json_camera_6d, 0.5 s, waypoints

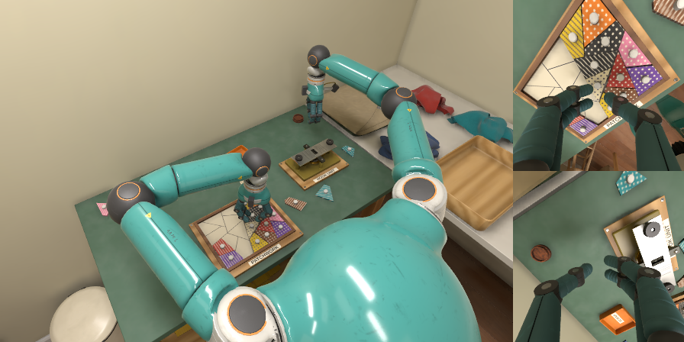R 205 -199 1221, 2 72 70, 16 68 -71, 16, tips 0 -17 145, 12 16 146, -12 16 147. L -11 135 976, -4 67 74, 97 21 -13, 15, tips 0 17 145, 12 -16 147, -12 -15 146. Base. Camera 882, -1 -68 -73
{"right": {"position": [0.205, -0.199, 1.221], "rotation": [0.987, -0.126, 0.101, 0.160, 0.684, -0.711], "gripper": 0.016, "thumb": [0.000, -0.017, 0.145], "index": [0.012, 0.016, 0.146], "middle": [-0.012, 0.016, 0.147]}, "left": {"position": [-0.011, 0.135, 0.976], "rotation": [0.246, -0.712, 0.658, 0.968, 0.212, -0.133], "gripper": 0.015, "thumb": [0.000, 0.017, 0.145], "index": [0.012, -0.016, 0.147], "middle": [-0.012, -0.015, 0.146]}, "base": [0.000, 0.000, 0.000]}

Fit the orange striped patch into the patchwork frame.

{"right": {"position": [0.204, -0.199, 1.221], "rotation": [0.987, -0.126, 0.101, 0.160, 0.684, -0.711], "gripper": 0.016, "thumb": [0.000, -0.018, 0.145], "index": [0.012, 0.017, 0.147], "middle": [-0.012, 0.016, 0.147]}, "left": {"position": [-0.011, 0.136, 0.976], "rotation": [0.247, -0.711, 0.658, 0.968, 0.213, -0.134], "gripper": 0.015, "thumb": [0.000, 0.017, 0.145], "index": [0.012, -0.016, 0.147], "middle": [-0.012, -0.015, 0.146]}, "base": [-0.001, 0.014, -0.074]}
